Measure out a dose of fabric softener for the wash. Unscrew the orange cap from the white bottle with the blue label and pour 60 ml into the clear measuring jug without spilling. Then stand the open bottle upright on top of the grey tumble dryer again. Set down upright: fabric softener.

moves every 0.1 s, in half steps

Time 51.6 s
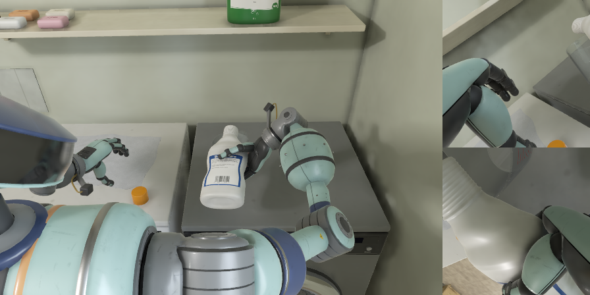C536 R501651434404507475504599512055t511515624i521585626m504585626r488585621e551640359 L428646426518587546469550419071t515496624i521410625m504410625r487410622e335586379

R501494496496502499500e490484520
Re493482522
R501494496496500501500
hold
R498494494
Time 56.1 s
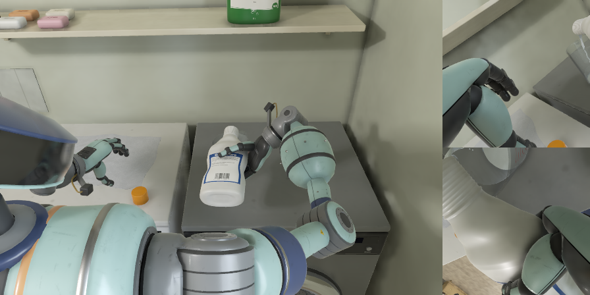C536 R501650434403505474504600507055t511515624i521585626m504584626r488585621e551638360 L428646426518587546469550419071t515496624i521410625m504410625r487410622e335586379

hold
hold
hold
hold
hold
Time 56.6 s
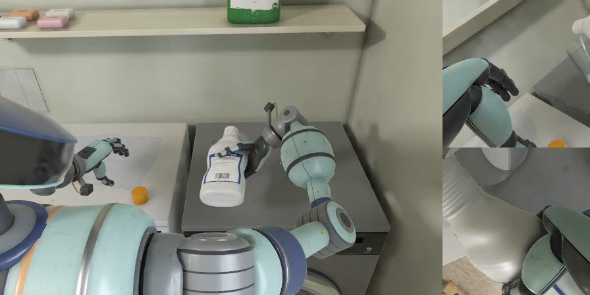C536 R501650434403505474504600507055t511515624i521585626m504584626r488585621e551638360 L428646426518587546469550419071t515496624i521410625m504410625r487410622e335586379

hold
hold
hold
hold
hold
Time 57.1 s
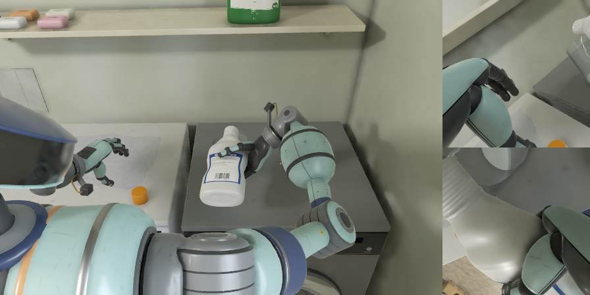C536 R501650434403505474504600507055t511515624i521585626m504584626r488585621e551638360 L428646426518587546469550419071t515496624i521410625m504410625r487410622e335586379

hold
R498502494514500497500
R498508494528500496500
R500506494522500497500
hold
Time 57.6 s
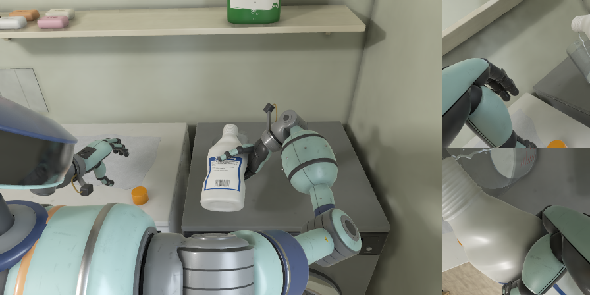C536 R501652434404511475506598521055t511515624i521585626m504585626r488585622e553640357 L428646426518587546469550419071t515496624i521410625m504410625r487410622e335586379

hold
hold
hold
R500496494
hold
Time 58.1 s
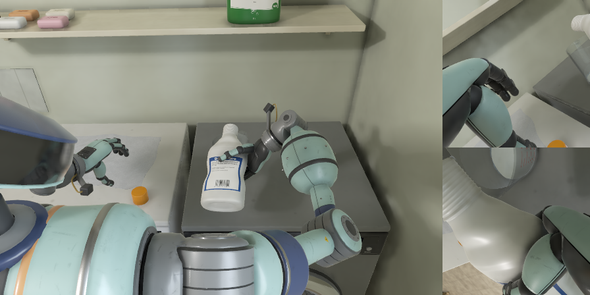C536 R501652434404511475506598521055t510515624i521585626m504585626r488585621e553640356 L428646426518587546469550419071t515496624i521410625m504410625r487410622e335586379

hold
hold
hold
hold
hold
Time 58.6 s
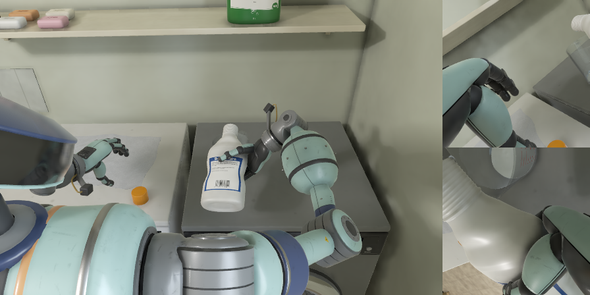C536 R501652433404511475506598521055t510515624i521585626m504585626r488585621e553640356 L428646426518587546469550419071t515496624i521410625m504410625r487410622e335586379

hold
hold
hold
hold
hold
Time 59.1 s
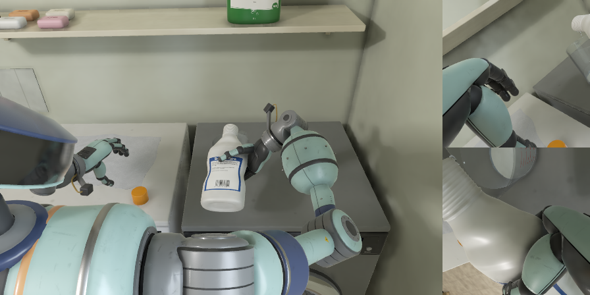C536 R501652434404511475506598521055t510515624i521585626m504585626r488585621e553640356 L428646426518587546469550419071t515496624i521410625m504410625r487410622e335586379

hold
hold
hold
hold
hold
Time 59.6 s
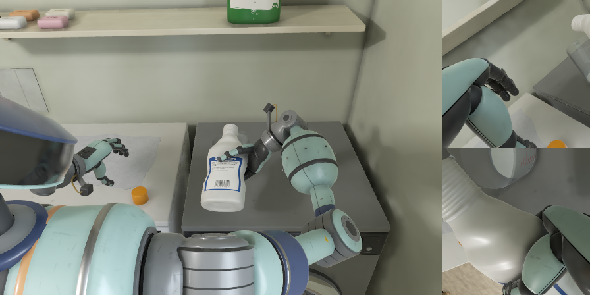C536 R501652434404511475506598521055t510515624i521585626m504585626r488585621e553640356 L428646426518587546469550419071t515496624i521410625m504410625r487410622e335586379

hold
hold
hold
hold
hold
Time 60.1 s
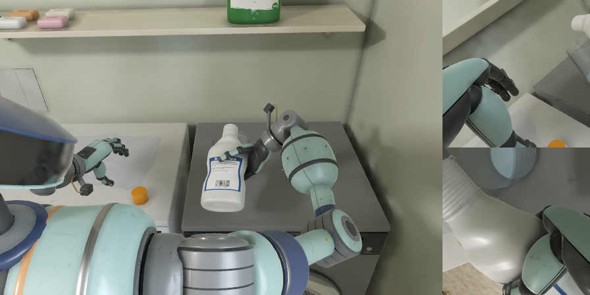C536 R501652433404511475506598521055t510515624i521585626m504585626r488585621e553640356 L428646426518587546469550419071t515496624i521410625m504410625r487410622e335586379

hold
hold
hold
hold
hold
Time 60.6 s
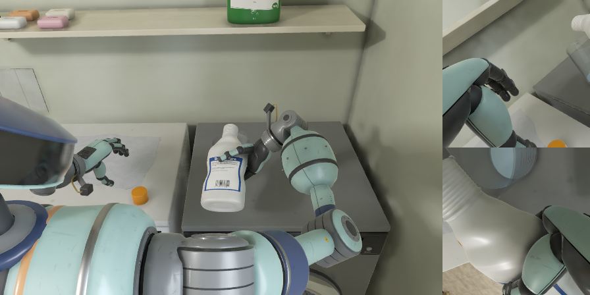C536 R501652434404511475506598521055t510515624i521585626m504585626r488585621e553640356 L428646426518587546469550419071t515496624i521410625m504410625r487410622e335586379

hold
hold
hold
hold
hold
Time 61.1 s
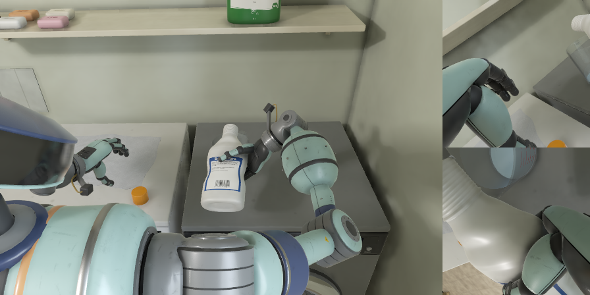C536 R501652434404511475506598521055t510515624i521585626m504585626r488585621e553640356 L428646426518587546469550419071t515496624i521410625m504410625r487410622e335586379

hold
R499496496502500499500
R499498496506500500500
R501500497516502499500
R502502499524502496500
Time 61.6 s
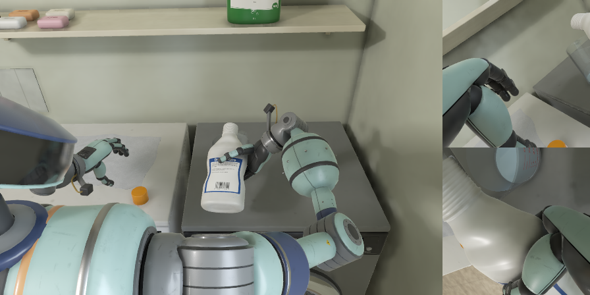C536 R501653434404514477507595530055t510515624i521585626m504585626r488585621e554641355 L428646426518587546469550419071t515496624i521410625m504410625r487410622e335586379

R500500500530500496500
R500496500534500494500
R500492500537500496500
R501490497537500496500
R502488493537500496500
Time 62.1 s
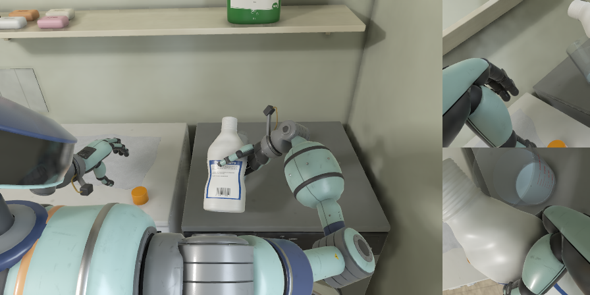C536 R501653435405525483511580559055t510515624i521585626m504585626r488585622e557644348 L428646426518587546469550419071t515496624i521410625m504410625r487410622e335586379

R500486487537500496500
R500484481536502494500
R503484478534504494500
R518486479532508493500
R536490483527512493500
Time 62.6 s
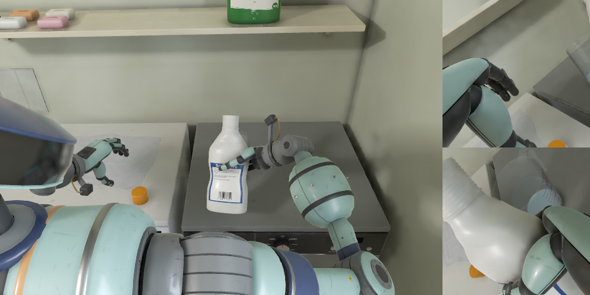C536 R503651432406535497518556581055t510514624i521584625m504584626r488585622e562647336 L428646426518587546469550419071t515496624i521410625m504410625r487410622e335586379

R559494492522520490500
R576498499518528490500
R589502505515532488500
R593504506513534489500
R596504507513536489500
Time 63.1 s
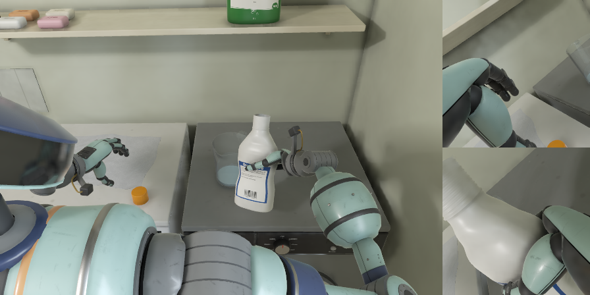C536 R525652435413542527544539581055t510514624i521584625m504584626r488585622e569645321 L428646426518587546469550419071t515496624i521410625m504410625r487410622e335586379

R593504506513534489500
R593504506513534489500
R593504506512536487500
R593504506514536487500
R592504508515536488500
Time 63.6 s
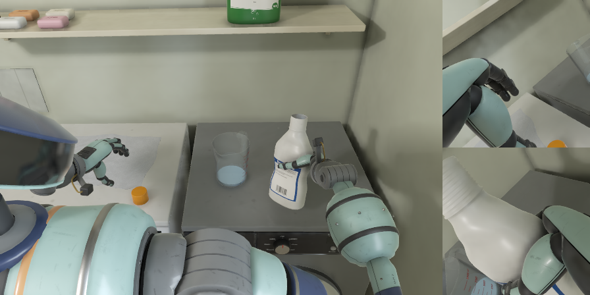C536 R550654439431545557571523567055t511514624i521584625m504584626r488584622e570645312 L428646426518587546469550419071t515496624i521410625m504410625r487410622e335586378

R592504508515536488500
R590504509513534489500
R591504511513534489500
R584506511513534489500
R573508508513530489500
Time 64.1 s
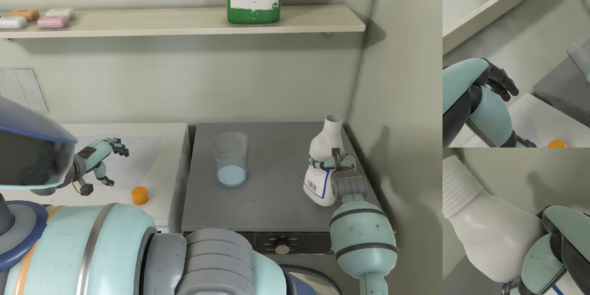C536 R575657443457542580589509544055t512514624i521584625m504584626r487584622e563654311 L428646426518587546469550419071t515496624i521410625m504410625r487410622e335586379

R557514506510524492500t504534492
R535518503506516494500
R517520500503510497500
R506516498
R501512497
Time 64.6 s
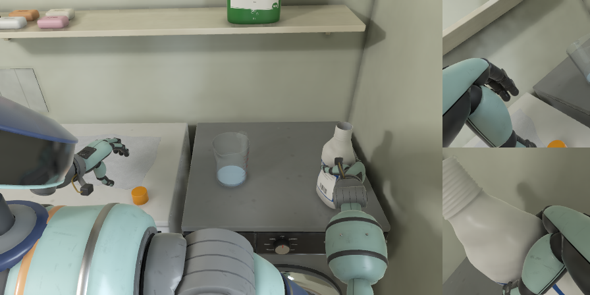C536 R582663445467540585594504535055t511514624i521584625m504584626r487584622e557661313 L428646426518587546469550419071t515496624i521410625m504410625r487410622e335586379

R499506496502500499500
hold
R498504494
hold
Rt502534491
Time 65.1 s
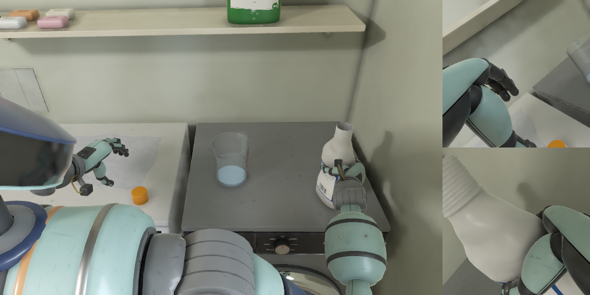C536 R582663445467539586594503535055t512514624i521584625m504584626r488584622e556661313 L428646426518587546469550419071t515496624i521410625m504410625r487410622e335586379

hold
R497506497t501526495i500484498m500488498r500497500
Rt500509499i500494500m500496500r500499500
Rt500499500i500501500m500501500r500501500
hold
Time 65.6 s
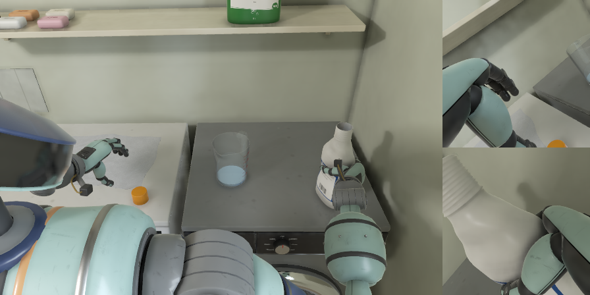C536 R582663445467539586594503535059t512512624i521586626m504585626r488585622e556661313 L428646426518587546469550419071t515496624i521410625m504410625r487410622e335586379

Ri500501500r500501500
Rt500499500m500501500r500501500
Rt500497500i500502500m500503500r500503500
Rt501492500i499507500m500507500r500506500
Rt502488500i499510500m500509500r500509500
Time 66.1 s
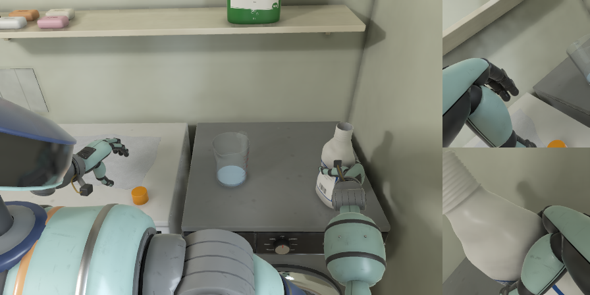C536 R582664445467539586594503535070t513506624i521592626m504591626r488590622e556661313 L428646426518587546469550419071t515496624i521410625m504410625r487410622e335586379

Rt502489500i500510500m500509500r500510500
Rt501491500i500507500m500509499r500510500
Rt501495500i500505500m500505499r500506500
R501498496i500501500m500502500r500502500
R503496490m500499500r500499500
